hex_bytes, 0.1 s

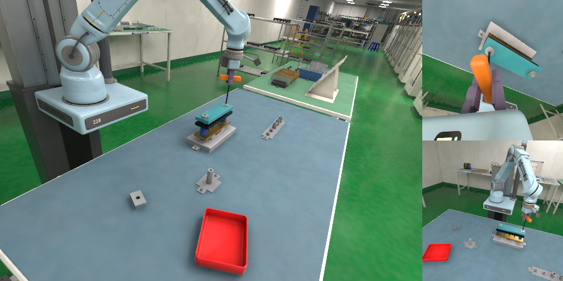R 107 260 886, 2 100 1, 18 1 -98, 18. Base. Camera 486, 7 52 85, 99 -13 0

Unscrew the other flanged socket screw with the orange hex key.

81180B8018047FC705FE6800800800
